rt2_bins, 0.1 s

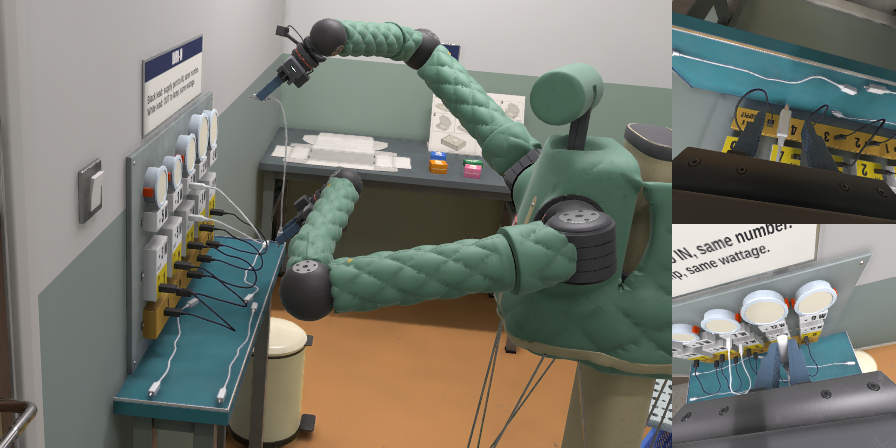R 780 -175 1240, 71 0 -71, -1 -100 0, 12. L 711 -174 883, 71 0 -70, 0 100 0, 48. Base. Camera 524 1734 1591, 3 -94 -33, -100 -6 8

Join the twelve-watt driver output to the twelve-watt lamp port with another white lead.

0 128 128 128 128 128 128 254 128 128 128 127 128 127 143 128 128 128
